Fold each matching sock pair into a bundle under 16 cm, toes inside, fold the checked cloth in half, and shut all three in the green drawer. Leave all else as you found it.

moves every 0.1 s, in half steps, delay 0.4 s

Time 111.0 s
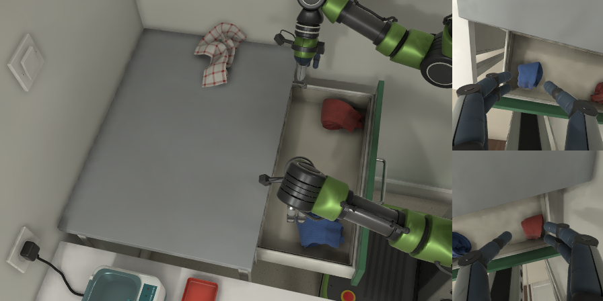C559 R530762469509599504540493591048t500468645i512533646m488532646e606721441 L518763373500600501509499600048t500533645i512468646m488468646e597720326

R369496530499524508500t500505499i500496499m500496499 L419496474498472501500t500498500i500501500m500502500
R369496530500524510500t500499500i500499500m500500501 L419496474498472501500t500493499i500506499m500506499
R372498531499524511500i500501500m500501500 L421496473498472501500t500503502i500499501m500498501
R376512533499520508500t500498501 L421496473498472501500t500503501
R384526536499514508500t500499501 L422496474501474502500
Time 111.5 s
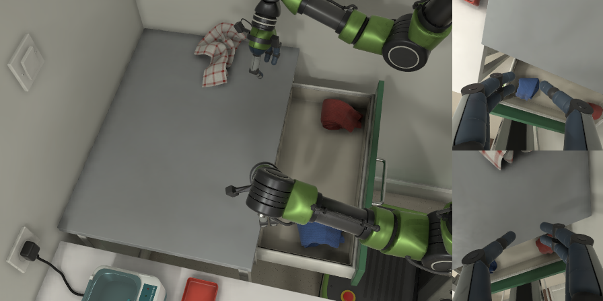C559 R498761476505600501557496582037t500473645i512527646m488527646e585716451 L498761367500600500486500599034t500526644i512474646m488474646e585722331

R404538536501508504500 L432496477501478502500t500502500
R430540531 L445496482500482500500
R462530519 L469496489498488501500
hold
L500498497
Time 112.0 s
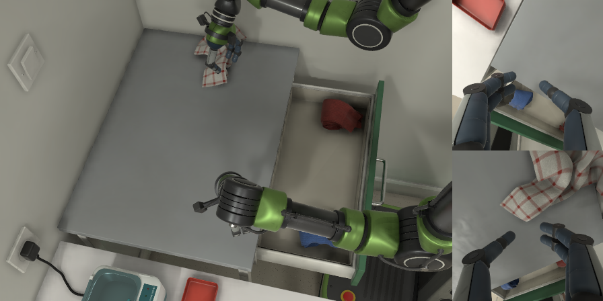C559 R475765482501600500566500575040t500471646i512528646m488528646e565705459 L483761362500600501469500595038t500528645i512473647m488473647e572721333

hold
R503498500
hold
R500506500 L500500500
R502518499
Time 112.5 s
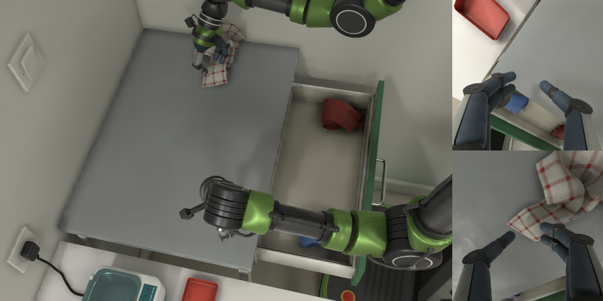C559 R470769485500600500567500574040t500471646i512528646m488528646e560701462 L479761361500600500464500593038t500528645i512473647m488473647e569721333

R502534499502500499500
R502548496
R500550497503500498500
R500546497
R500532497
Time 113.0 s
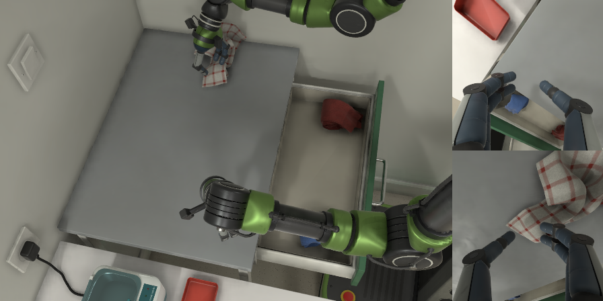C559 R470773485501600501567499574040t500471646i512528646m488528646e559701462 L479761361500600500464500593038t500528645i512473647m488473647e569721333

hold
Ri500500501
Rm500500501
hold
hold
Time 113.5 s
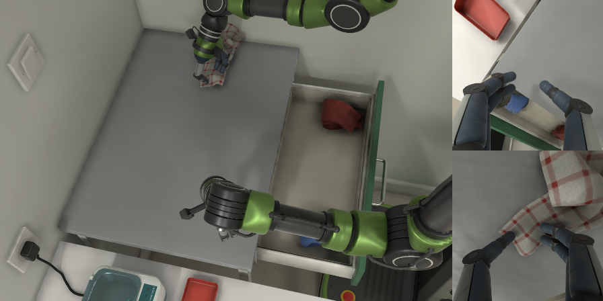C559 R469779484502600502567497574040t500471646i512528646m488528646e556698463 L479761361500600500464500593038t500528645i512473647m488473647e569721333

R503510498t500505500i500496501m500496501
hold
Rt500505500m500495500
R505510496498500501500t500505500i500495500m500495500
Rt500505500m500495500
Rt500505500i500496500m500495500
Rt500505500i500496501
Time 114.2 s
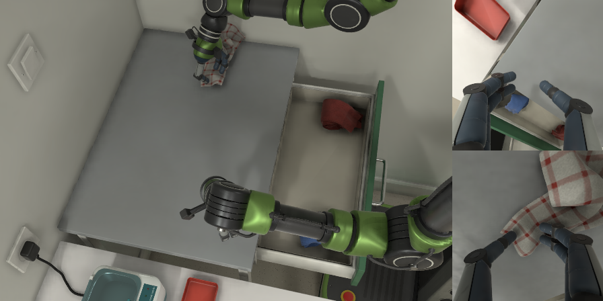C559 R469779485502600503567497574033t500475646i512526646m488525647e555697463 L479761361500600500464500593038t500528645i512473647m488473647e569721333

Rt500506500m500496501
Rt500506500i500496501m500496501
Rt500506499i500496500m500495500
Rt500506499i500495500m500494500
Rt500506500i500495500
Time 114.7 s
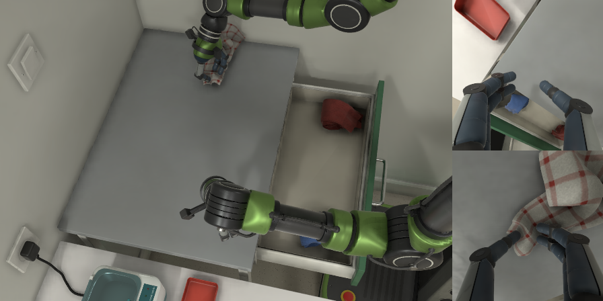C559 R469779485502600503567497574022t500482646i512522646m488521646e555698463 L479761361500600500464500593038t500528645i512473647m488473647e569721333

Rt500506500i500499500m500499500
Rt500505498i500496499m500496499
Rt500515492i500488496m500488496
Rt500522487i500481493m500481493
R506510498t500521488i500482493m500481493
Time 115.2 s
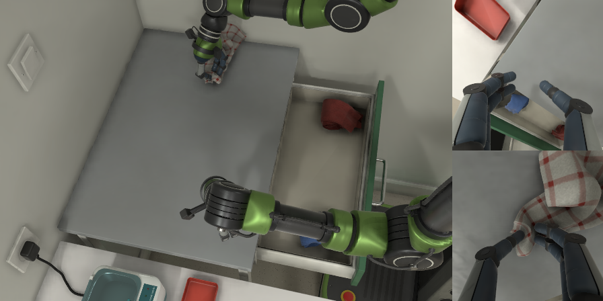C559 R469779485502600503567497574014t500488647i512520647m488518647e555698463 L479761361500600500464500593038t500528645i512473647m488473647e569721333

R506508498t500515492i500488496m500484494
hold
R509506495
R523506484500498500500
R542504470500496500500m500484494
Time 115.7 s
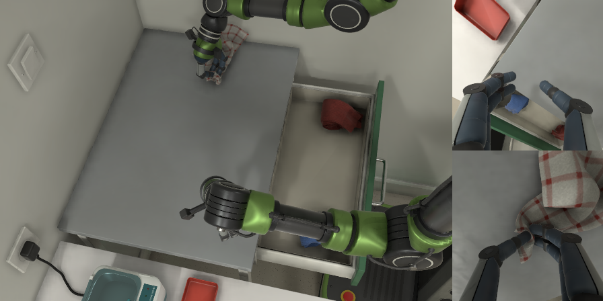C559 R469780485502600502567497574000t500497641i512511644m488513645e555698463 L479761361500600500464500593038t500528645i512473647m488473647e569721333

R563502451498492501500
R581500438497490500500
R590498433497490500500i500489495
R593496431497490500500
R590494430498488501500i500488495m500484493
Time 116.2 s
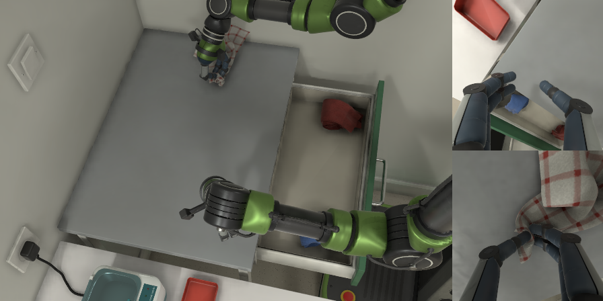C559 R474779481501600502565497576000t500497642i512511644m488512645e562704459 L478761361500600500464500593038t500528645i512473647m488473647e569721333

R588494427498488501500t500515491
R580494420497486500500
R570494413497488500500
R547494403497490500500
R525496398497492500500
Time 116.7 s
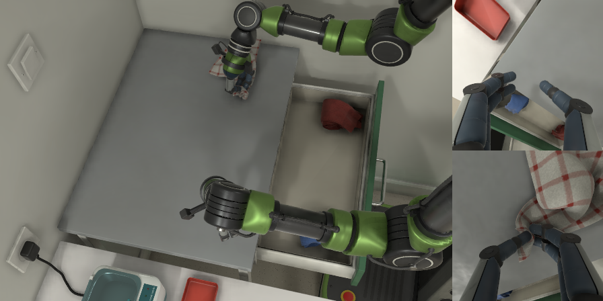C559 R494778465500600502558499581000t500498641i512511644m488511645e583716449 L479761361500600500464500593038t500528645i512473647m488473647e569721333

R496496397
R475498398
R459500401500500500500
R449500405t500515492
R446502408
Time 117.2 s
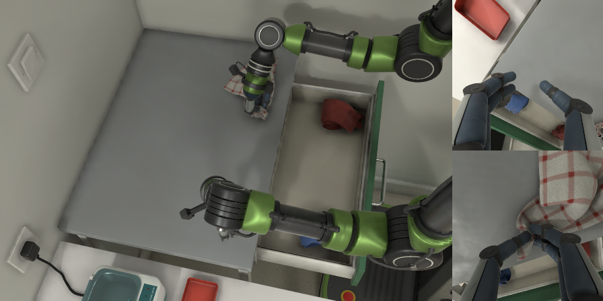C559 R500778444500600500553500585000t500498641i512510644m488511645e594720442 L479761361500600500464500593038t500528645i512473647m488473647e569721333

R442500408
R443500407
R443500407
R445500409
R444500412
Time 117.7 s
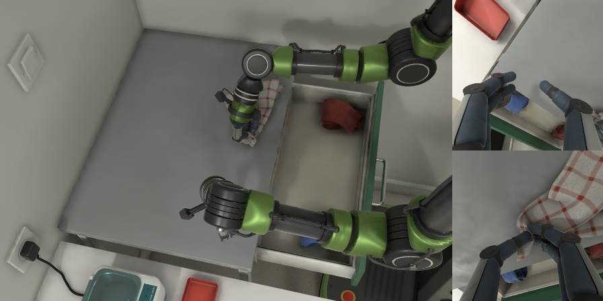C559 R490778426501600501553499585000t500498642i512511644m488511645e585718438 L478761361500600500464500593038t500528645i512473647m488473647e569721333

R453500423
R462500438
R478500462
hold
hold
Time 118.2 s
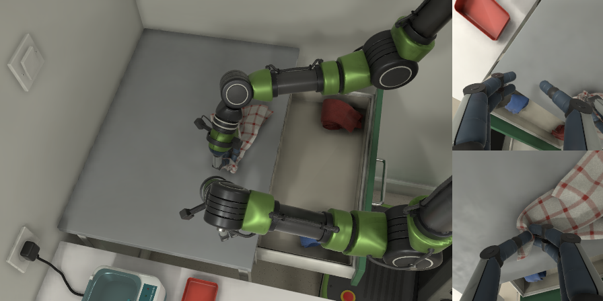C559 R477778405501600501553499585000t500498642i512511644m488511645e572712432 L478761361500600500464500593038t500528645i512473647m488473647e569721333

hold
hold
hold
hold
hold
R497482502501500507500
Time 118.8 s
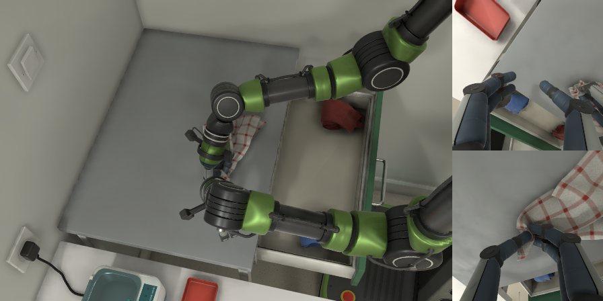C559 R474779402500600500553500585000t500498642i512511644m488511645e568710430 L479761361500600500464500593038t500528645i512473647m488473647e569721333

R490464503501500512500
R482442506505500519500
R475432507506500524500
R465440510506500521500
R454460513505500516500
R450496514502500506500
R454532513499500496500
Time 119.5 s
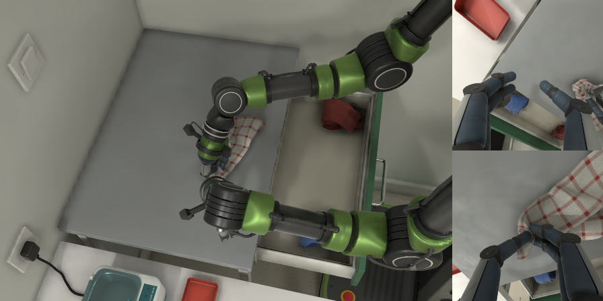C559 R471769403489599503553504585000t500498642i512511644m488511645e571712430 L478761361500600500464500593038t500528645i512473647m488473647e569721333

R459552512497500490500
R463558511496500488500
R470550510497500490500
R478538507497500492500
R488522504
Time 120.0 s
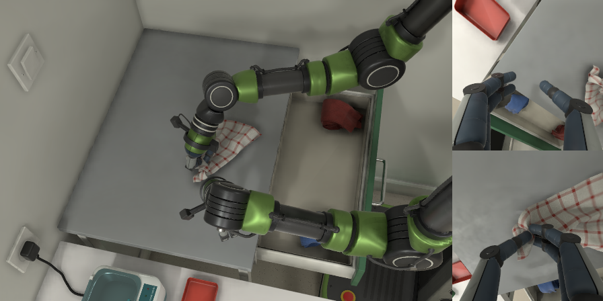C559 R460772405489599503553503585000t500498642i512511644m488511645e563707430 L478761361500600500464500593038t500528645i512473647m488473647e569721333

hold
hold
R503502500
hold
hold
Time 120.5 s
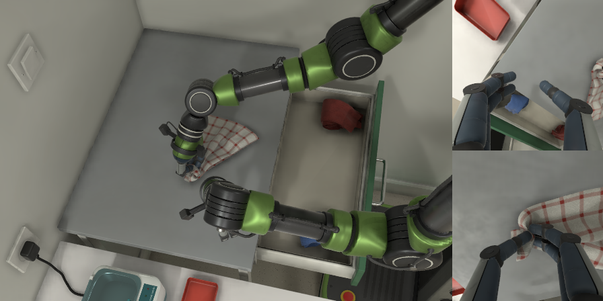C559 R456779406493600502553502585000t500498642i512511644m488511645e552699430 L479761361500600500464500593038t500528645i512473647m488473647e569721333

R502504499t500511493i500490496m500487494
R500504497t500496500i500501500m500499499 L501500502
R501502494t500478503i500514502m500513501
R501500494t500474504i500518503m500518502
R501500494t500473503i500516502m500520502
R499500496m500517502
